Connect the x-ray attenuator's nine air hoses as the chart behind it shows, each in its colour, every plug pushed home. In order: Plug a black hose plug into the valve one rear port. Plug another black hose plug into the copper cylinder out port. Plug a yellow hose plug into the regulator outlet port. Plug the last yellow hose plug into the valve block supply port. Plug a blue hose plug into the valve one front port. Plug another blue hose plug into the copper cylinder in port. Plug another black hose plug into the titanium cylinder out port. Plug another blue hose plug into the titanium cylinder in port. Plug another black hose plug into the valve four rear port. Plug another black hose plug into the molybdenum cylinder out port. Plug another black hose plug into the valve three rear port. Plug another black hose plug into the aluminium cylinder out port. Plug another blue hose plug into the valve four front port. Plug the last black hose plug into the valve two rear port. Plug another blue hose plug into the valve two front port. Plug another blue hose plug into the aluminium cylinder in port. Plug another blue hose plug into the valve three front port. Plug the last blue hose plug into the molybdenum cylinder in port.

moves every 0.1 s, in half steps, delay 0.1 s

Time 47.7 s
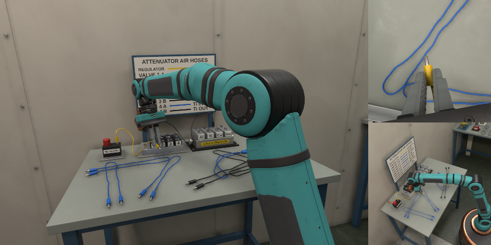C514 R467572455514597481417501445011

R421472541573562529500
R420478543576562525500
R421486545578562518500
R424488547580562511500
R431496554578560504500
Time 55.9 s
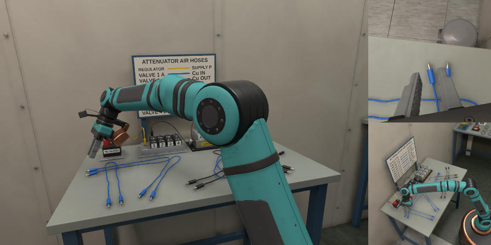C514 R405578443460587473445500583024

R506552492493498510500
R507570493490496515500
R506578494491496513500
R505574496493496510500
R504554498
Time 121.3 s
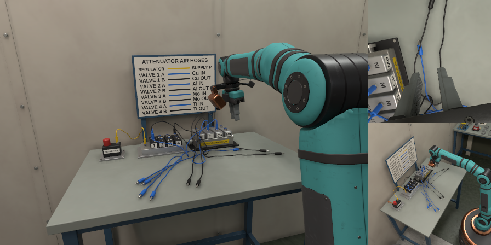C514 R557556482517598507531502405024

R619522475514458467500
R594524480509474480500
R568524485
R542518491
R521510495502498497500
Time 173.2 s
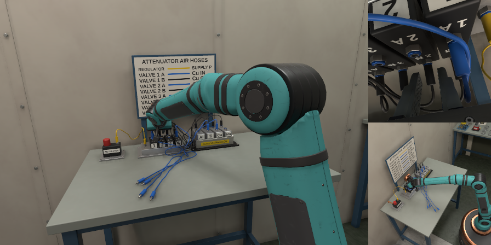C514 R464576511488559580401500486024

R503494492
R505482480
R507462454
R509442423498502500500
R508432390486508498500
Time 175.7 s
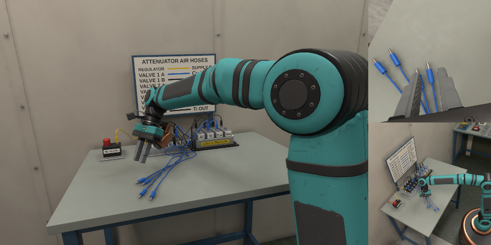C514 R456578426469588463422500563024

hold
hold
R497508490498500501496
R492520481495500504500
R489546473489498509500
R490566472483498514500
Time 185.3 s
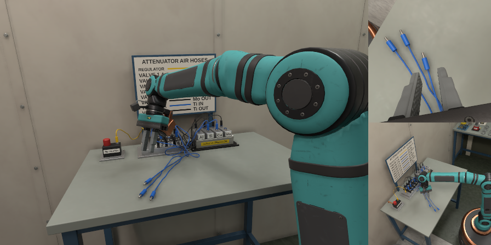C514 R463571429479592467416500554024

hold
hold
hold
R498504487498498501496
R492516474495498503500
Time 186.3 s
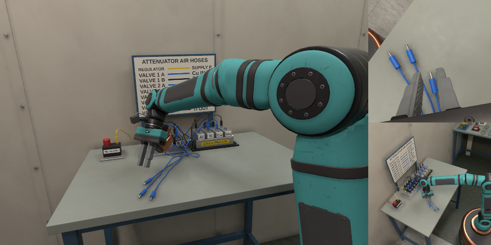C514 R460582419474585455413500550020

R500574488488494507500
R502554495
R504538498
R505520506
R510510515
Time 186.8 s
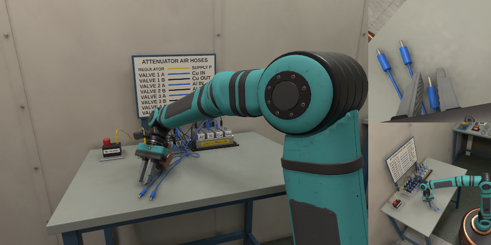C514 R460594417473581448411500546020

R513502520
R515500524
R516498526
R515498524
R512498519
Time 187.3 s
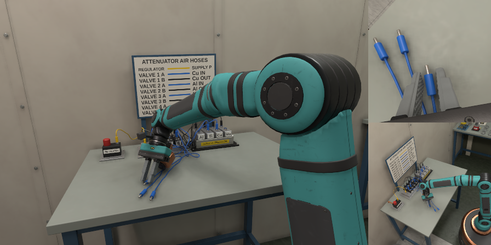C514 R462595422473581448411500547020

hold
hold
hold
hold
R502498499500500500480
hold
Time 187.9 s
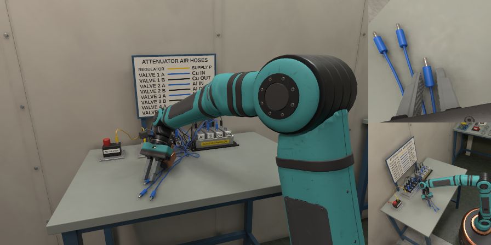C514 R463595424473581448411500547020

hold
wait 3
R502484499
R502466499
R505430502504498498500
R514400509509496495500
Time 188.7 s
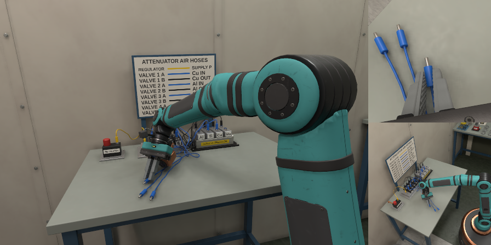C514 R463594424473581448411500547011

R535384532520490492500
R558384555535484484500
R583402581552478478500
R600424599567472473500
R609444609577468472500
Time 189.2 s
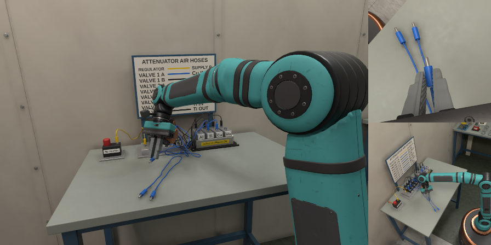C514 R470575431482589459409500540011

R614456614584466473500
R615462617587464476500
R614466616589464477500
R614470618590464482500
R612472621593464486500
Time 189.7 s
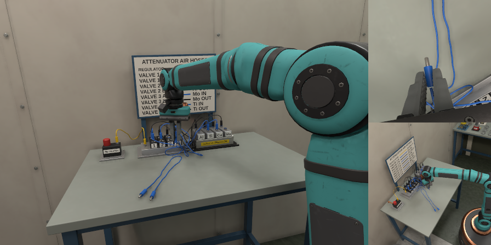C514 R491567452501600508402499519011

R608478625594464492500
R600482631592464497500
R586492640586468499500
R569502646576472502500
R546514646558478502500
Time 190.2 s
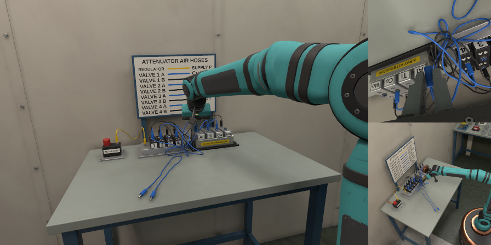C514 R510563477497579562400500496011

R526520638540484503500
R509520620
R499516601512496502500
R496510572
R495506550504500501500
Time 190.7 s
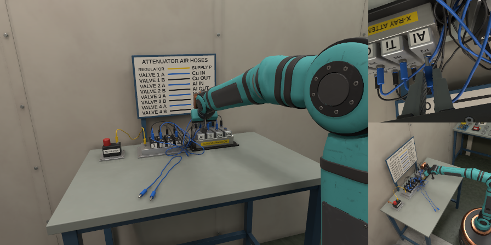C514 R516566502489560579401501486011

hold
R498500512
hold
hold
hold
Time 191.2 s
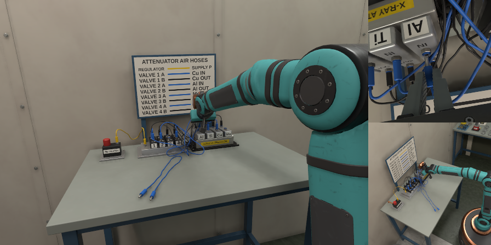C514 R515567509489559580401501486011

hold
hold
hold
R498498498
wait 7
R500498498
R500500498
R500506498
R500512498
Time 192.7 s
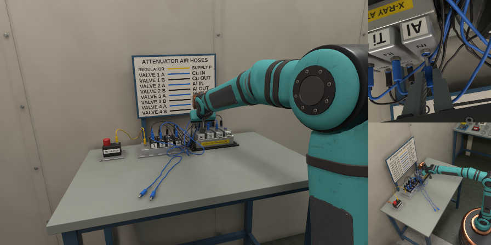C514 R515567509489559580401501486011

R500520498
R500524498
R500532498
R500538498
R500532498
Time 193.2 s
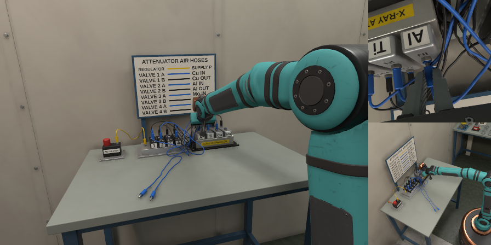C514 R515571509489557581401501486011

R500528500
R500506500
R500496500
R500492500
hold
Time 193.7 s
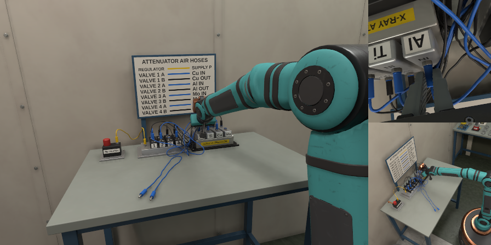C514 R515572509489558581401501486011

hold
hold
R501496496
hold
hold
R500496498500500500500
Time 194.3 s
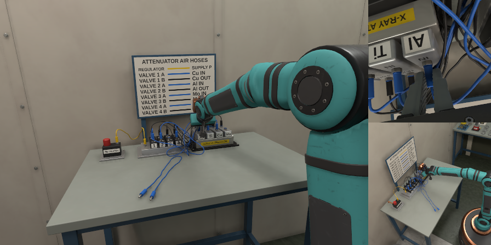C514 R515572509489559580401501486011

hold
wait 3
R500496498502500500513
hold
R500498498
R501494490500500500500
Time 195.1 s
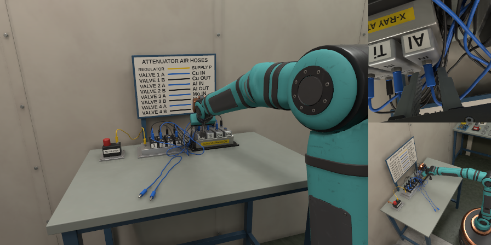C514 R515572509489558580401501486024

R503484478
R503470450
R502456417
R490452385492502499500
R474454361484506498500
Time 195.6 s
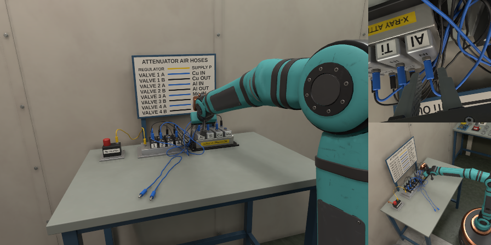C514 R515568501489558580401501486024

R455464348466510497500
R438474344450516495500
R424484344434522496500
R415490345422526496500
R409496345414528500500
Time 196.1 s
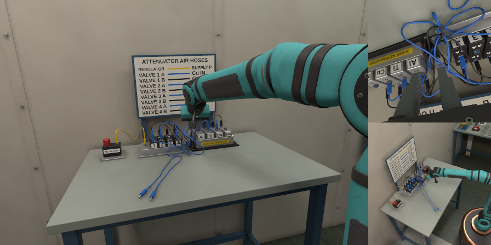C514 R505562473497577563400500495024

R403500347412528503500
R401502346410528506500
R399506348410528510500
R398510350411528511500
R395512351411528515500
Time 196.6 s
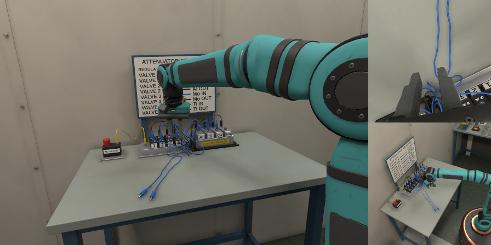C514 R487563444501599512401499514024

R396518355420526517500
R399522361430522516500
R409528376448516515500
R424532394463510510500
R441530419477506507500
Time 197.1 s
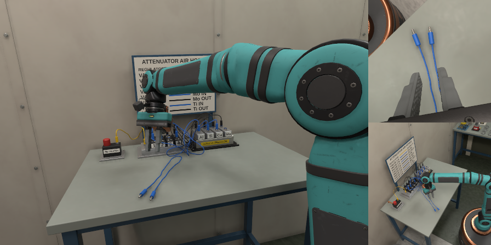C514 R468567418490594468404500529024

R460526443
R475518466
hold
hold
R501500496
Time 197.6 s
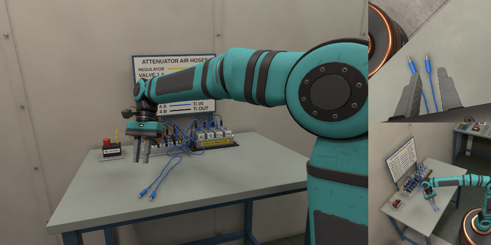C514 R461572409488591461405501531024

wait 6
R504496499
hold
hold
hold
R503500497
R505516490496502501500
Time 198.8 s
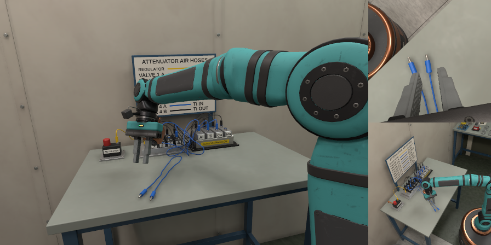C514 R461572409488591461405500531024

R508536480490502503500
R509568476478506509500
R509594476468508513500
R507606483468508513500
R505602490475506509500
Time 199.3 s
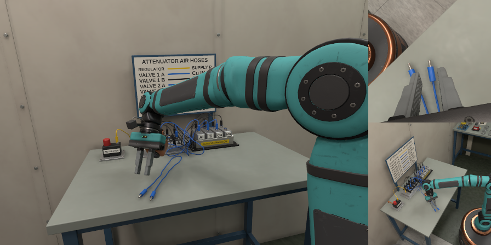C514 R462583406483586451406500533024

R504578494
R503550497
hold
R501508497
hold
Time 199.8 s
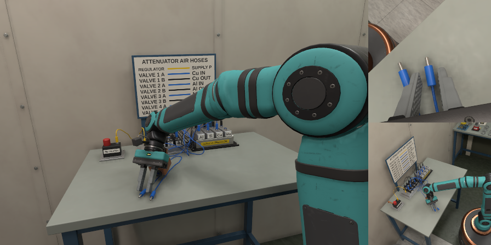C514 R462595405479581445406500535024

R501500497500500500494
R502498499
hold
hold
R502498499500500500482
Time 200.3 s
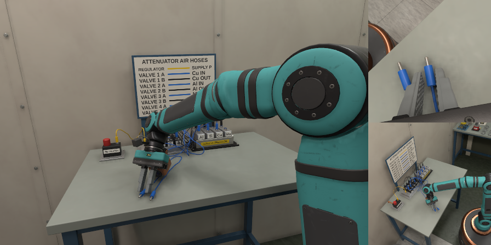C514 R462596405480581445406500535018

hold
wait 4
R501482497
R502462499503500501500
R504422505506498500500
R506390517514496497500
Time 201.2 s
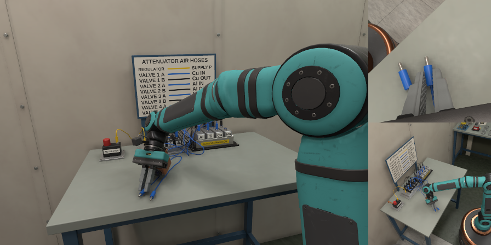C514 R462594405480581445406501535011

R516376549531490491500
R527382586548484485500
R536404619567476480500
R542428640581474477500
R545448651589470478500
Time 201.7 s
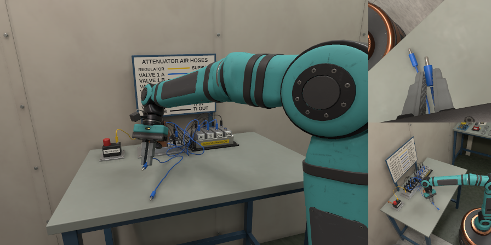C514 R465574416488592462404499528011

R546462657596470480500
R545470660597470485500
R544478661600470489500
R542484662600470493500
R538490663600468497500
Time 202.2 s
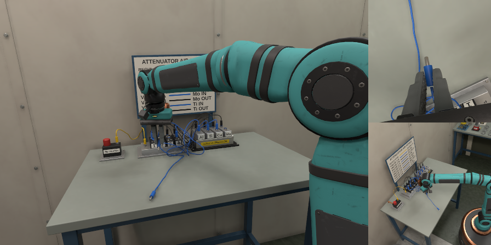C514 R474567445502598520400500509011

R529500667598468500500
R523510670592470502500
R510520662574476506500
R501526652554482505500
R492526632532488505500
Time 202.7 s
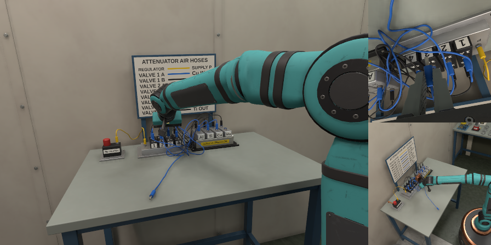C514 R479567478494569572400501491011

R491522610518494502500
R491514582
R496508556
R497504532
hold
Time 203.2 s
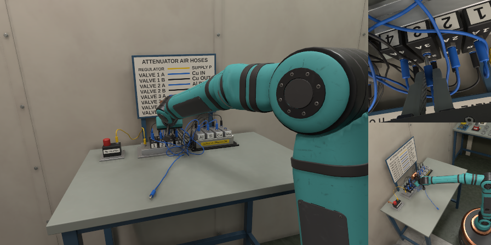C514 R477571498489559580401501486011

hold
hold
hold
hold
R500500498
R501502496
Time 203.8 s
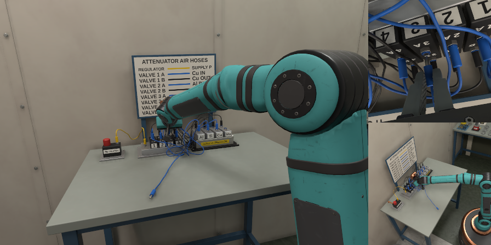C514 R477572500489558581401501486011

R501506496
R501512496
R502518498
R502524498
R502532498
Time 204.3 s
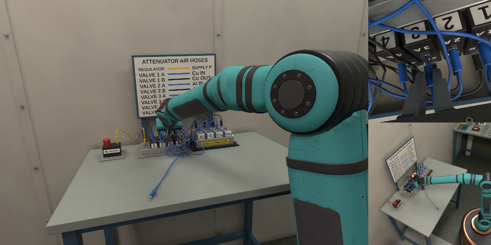C514 R477573500489558581401501486011

R502538500
R502532500
R502528500
R502508500
R502496500
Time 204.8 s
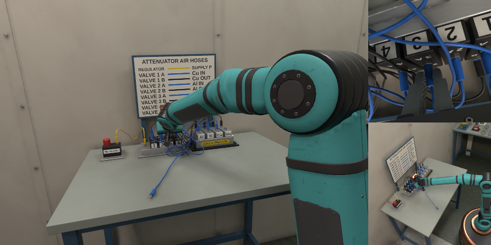C514 R477576500488556582401500486011

R502494500
hold
R502494498
hold
hold
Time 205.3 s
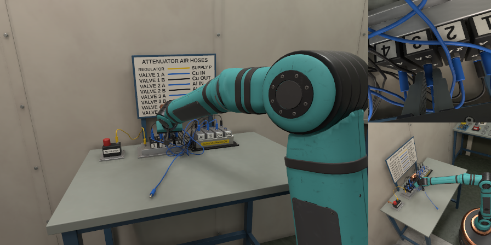C514 R477576500489558580401501486011

hold
R502494498500500500513
hold
hold
hold
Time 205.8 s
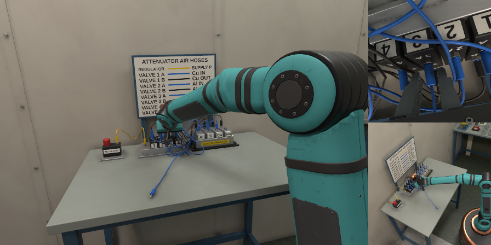C514 R477576500489558580401501486024

R501494492
R503488480
R507476454
R509462423
R510452388492502499500
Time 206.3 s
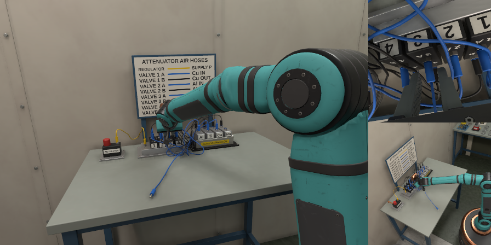C514 R477574497489559580401501486024

R508448362478504497500
R504456347458508496500
R495466340436512493500
R490476340420516494500
R483484337408516494500
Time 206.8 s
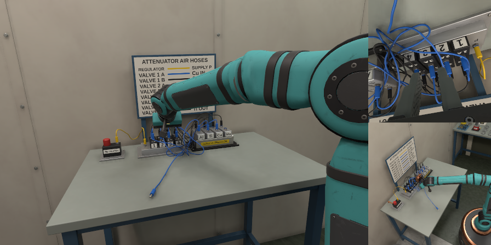C514 R478566471494574567400501491024

R481488338404516496500
R479490337402516498500
R478496339402518501500
R476500340400518503500
R476506342404518505500
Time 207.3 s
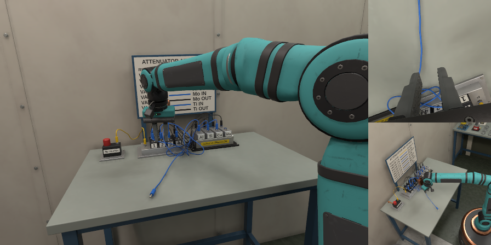C514 R475565440500599513400500502024

R476512343412516505500
R479520353428512506500
R481526371448508504500
R486528399466506503500
R490526431
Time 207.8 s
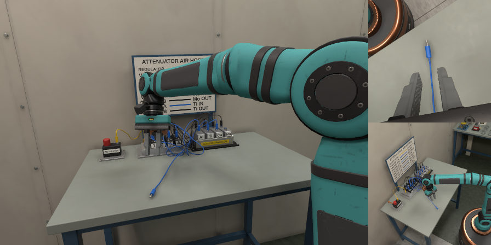C514 R470569412496594465401500511024

R495520456
hold
hold
hold
hold
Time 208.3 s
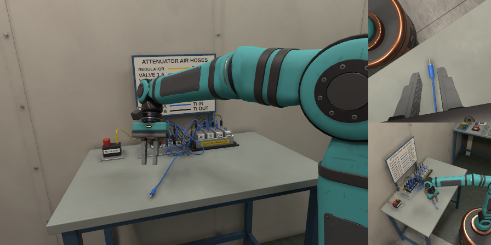C514 R469572405495591460401500513024

R506516497496502501500
R507538495488502502500
R509572493474506503500
R507596493465508507500
R505606495467510507500
R504600497474506504500
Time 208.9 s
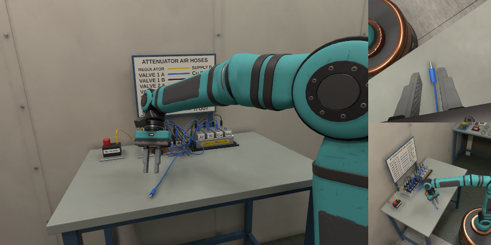C514 R470581405493587451401500515024

R504574497486504502500
R502548498494502501494
hold
hold
hold
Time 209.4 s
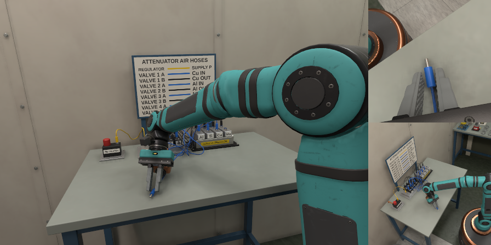C514 R470595404489581442402500518018

R502500500500500500482
hold
hold
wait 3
R502484498
R504464499502500500500
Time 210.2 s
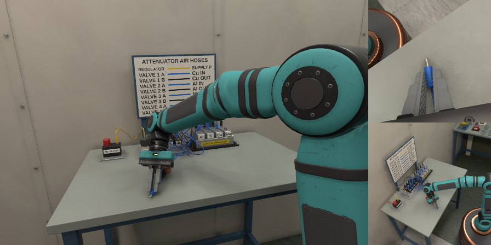C514 R470595405489580441402500518011

R509428504504500499500
R519396515506498499500
R546384542514496499500
R574392570524492498500
R600414594536490496500
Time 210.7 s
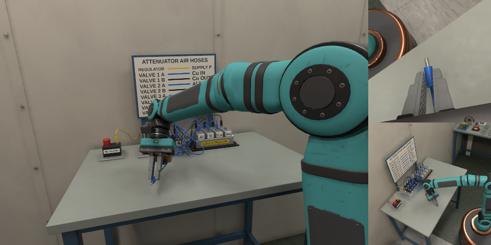C514 R472583407490582444402500518011

R616434610549486492500
R624452618559484491500
R628462623568482493500
R630470626572482494500
R630472626576480495500
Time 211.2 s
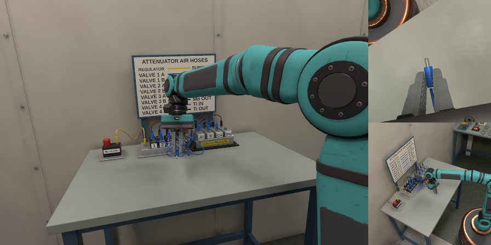C514 R493570427496596471400499509011

R631474627578480497500
R632476626578480498500
R630478628578480501500
R631480629578482501500
R627480631578482503500
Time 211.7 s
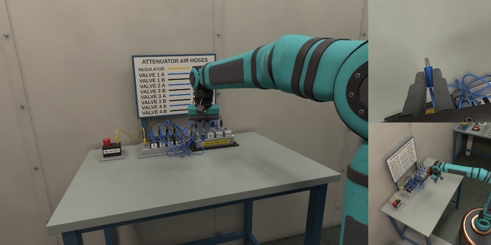C514 R517566452498598518400499496011

R626482632576482505500
R620484635574482507500
R614490640572484508500
R602498648563486509500
R587506653554488507500
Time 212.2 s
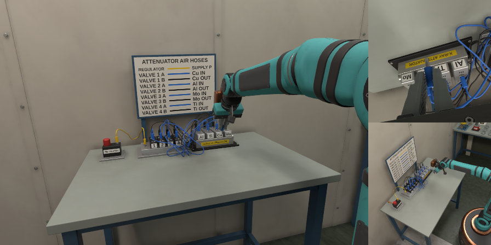C514 R540563477489579561401499483011

R563514655540492506500
R538520647528496504500
R515522631
R498518606
R492512578
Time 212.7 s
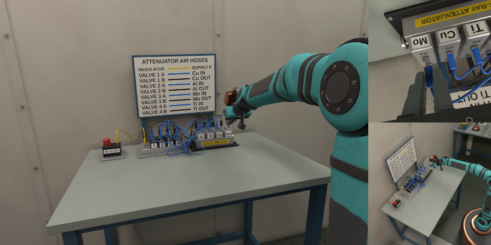C514 R551565506482561577403500477011

R490506551
R493502529
hold
hold
hold
